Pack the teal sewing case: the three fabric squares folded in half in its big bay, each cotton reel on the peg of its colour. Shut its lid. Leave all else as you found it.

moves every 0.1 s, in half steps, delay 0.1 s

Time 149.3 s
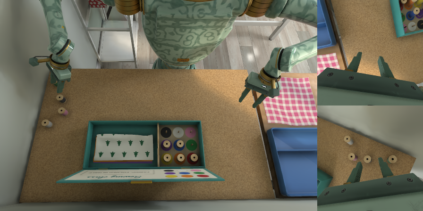C569 R392689346458585468440500580048e404626435 L599679323485593465409500540048e670624378

R476516553500514500500e519504538
R482516547500512500500e517500530
R484514544500512500500e517502529
R489508528
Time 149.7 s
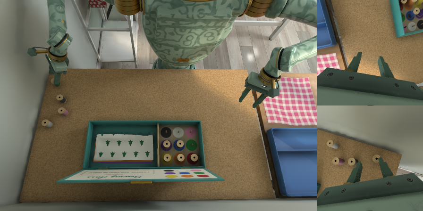C569 R386693358455585473449500586048e408627443 L599680323485593465408500540048e670624378

hold
hold
R500500500
R498502501
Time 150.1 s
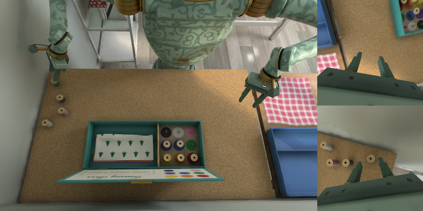C569 R385694360454585474451500587048e409627444 L599679323485593465408500540048e670624378

R494516500
R488530495
R486536494
R486536496
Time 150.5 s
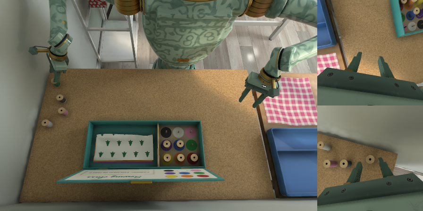C569 R383698359454585474451500587048e408628442 L599679323485593465409500540048e670624378

R491528496
R494520495
R495518497
R495516497
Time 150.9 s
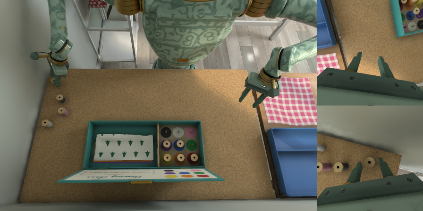C569 R381704358454585474451500587048e406629440 L599679323485593465408500540048e670624378

R496510499
hold
hold
R501498502500500500489
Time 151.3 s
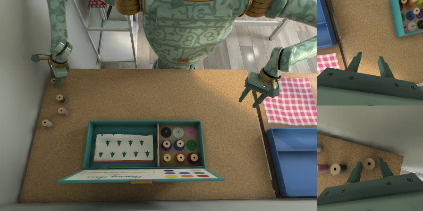C569 R381706358454585474451500587048e406630439 L599679323485593465408500540048e670624378

hold
hold
hold
R500500500500500500486
